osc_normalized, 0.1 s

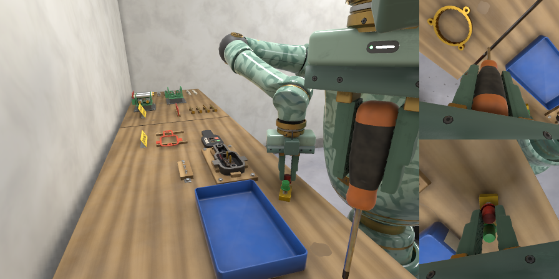R 323 -10 52, -1 0 -100, -93 37 1, 17. L 445 338 263, -1 0 -100, 53 -85 0, 29. Base. Camera 620 504 375, -17 -92 -35, -98 20 -5

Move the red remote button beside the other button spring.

[0.004, -0.004, 0.003, 0.000, 0.000, 0.000, 0.30, 0.000, 0.000, 0.000, 0.000, 0.000, 0.000, 1.00, 0.000, 0.000, 0.000]
